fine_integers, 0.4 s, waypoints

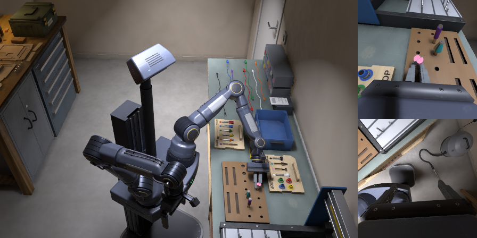R 312 -318 358, 0 0 -100, 0 -100 0, 110. L 485 213 42, 37 -70 -61, -88 -47 0, 11. Base. Camera 686 -892 1426, -39 64 -66, 85 52 0
31233,-31790,35751,-31410,6,33,11000,48538,21321,4209,21271,-12678,10381,1088,0,0,0

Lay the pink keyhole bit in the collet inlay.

31213,-31790,35760,-31408,5,14,11000,48641,21683,6946,21491,-12403,10167,820,-4,5,-1
